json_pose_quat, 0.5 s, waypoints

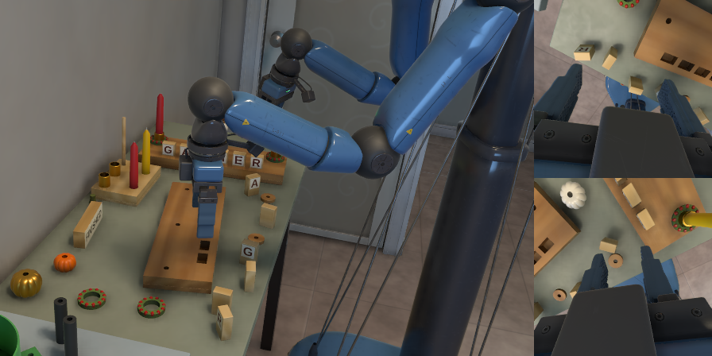R 357 -252 192, 20 -17 -97, -65 -76 0, 42. L 562 230 208, 0 0 -100, 0 -100 0, 94. Base. Camera 685 1208 803, -21 -86 -46, -98 18 11
{"right": {"position": [0.357, -0.252, 0.192], "rotation": [0.043, 0.929, -0.347, 0.123], "gripper": 0.042}, "left": {"position": [0.562, 0.230, 0.208], "rotation": [0.000, -1.000, 0.000, 0.000], "gripper": 0.094}, "base": [0.000, 0.000, 0.000]}

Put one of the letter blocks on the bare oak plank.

{"right": {"rotation": [0.043, 0.929, -0.346, 0.122]}, "left": {"position": [0.527, 0.248, 0.138], "rotation": [0.000, -0.987, 0.162, -0.003], "gripper": 0.054}}
